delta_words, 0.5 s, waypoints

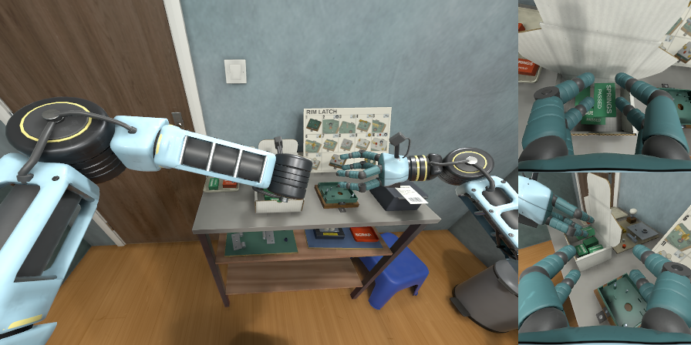R 236 286 385, -84 34 42, 44 -1 90, 69, tips 19 -43 131, 19 42 131, -19 43 131, -19 -42 131. L 65 320 406, 6 61 79, 99 -16 5, 24, tips 19 20 131, 19 -20 131, -19 -22 131, -19 22 131. Base. Camera 429, 0 61 80, 100 0 0

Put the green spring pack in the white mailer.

R left 1 near 1 tipaway 0 open 1t500500500i500500500m500500501r500500500 L right 11 away 2 tipright 1 open 1t500500500i500500500m500509498r500491498 B500500500
